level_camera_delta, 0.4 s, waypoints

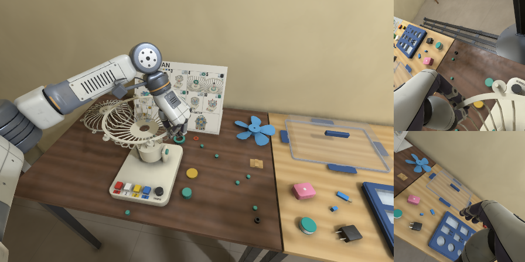R 483 213 65, 0 100 0, 17 0 98, 96, tips 15 -12 123, 21 106 124, 4 106 125, -13 107 122, -28 104 102. L -75 409 416, -13 98 15, -81 -19 56, 0, tips 15 -40 124, 24 -48 125, 7 -51 125, -10 -43 56, -22 -42 51. Base. Head 10 44. Camera 638, 0 69 72, 100 0 0

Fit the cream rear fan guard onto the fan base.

R499500500 L500541501503502497500t502490496i498505498m499505497r500500500l501501500
